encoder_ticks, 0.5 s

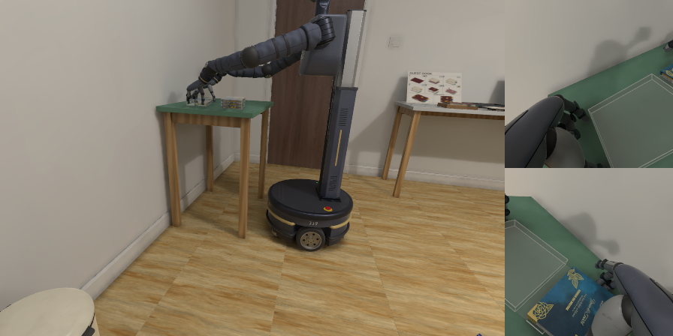R joints 56 28 -52 60 58 -49 12, 722 -196 798, 2 19 -98, 98 21 6, 96, tips 18 -14 121, 24 129 111, 3 106 125, -12 102 123, -37 121 88. L joints 68 15 -81 61 44 -50 61, 713 37 802, 3 -20 -98, -100 -2 -3, 44, tips 15 -6 125, 15 -87 126, 6 -44 74, -10 -40 66, -21 -39 60. Torso joints 649. Base. Camera 249 1516 956, 8 -94 -34, -99 -9 4
2683,2368,1451,2726,2702,1495,2180,96,18,-14,121,24,129,111,3,106,125,-12,102,123,-37,121,88,2826,2223,1131,2741,2551,1477,2741,44,15,-6,125,15,-87,126,6,-44,74,-10,-40,66,-21,-39,60,649,0,0,2048

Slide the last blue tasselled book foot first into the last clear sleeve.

2680,2346,1446,2729,2682,1499,2204,96,15,0,125,24,129,111,3,98,126,-11,92,125,-37,121,89,2829,2220,1111,2731,2556,1492,2750,44,15,-6,125,15,-87,126,6,-44,74,-10,-40,67,-21,-39,60,649,0,0,2048
